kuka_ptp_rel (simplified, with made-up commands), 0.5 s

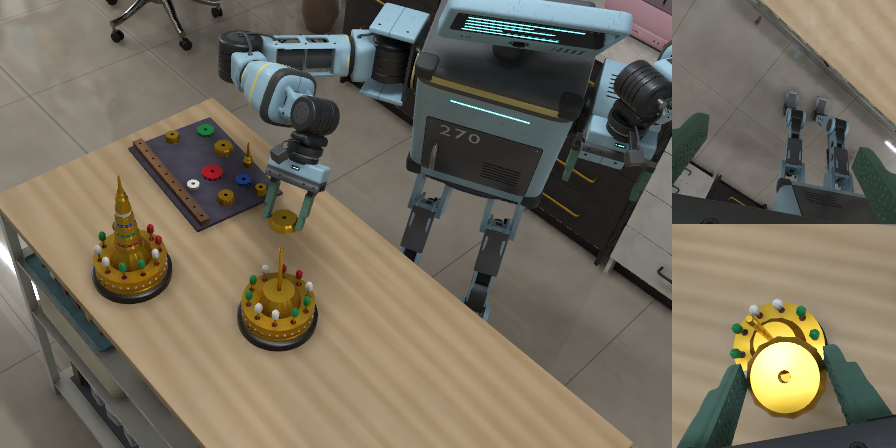R joints 114 64 -80 120 -110 85 61, 520 -308 247, 53 -4 -85, -8 -100 0, 59. L joints 8 143 43 108 144 -89 45, 364 234 427, 0 0 -100, 0 -100 0, 110. Torso joints 452. Base. Camera 1525 57 1356, -67 -17 -72, -34 94 9

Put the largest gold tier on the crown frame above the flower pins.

R: PTP_REL {A1 0.55, A2 -3.90, A3 0.52, A4 -2.55, A5 -0.18, A6 0.94, A7 0.72}
R: GRIP(49.4)
L: PTP_REL {A1 -0.06, A2 -0.01, A3 -0.03, A4 -0.05, A5 -0.03, A6 0.00, A7 -0.05}
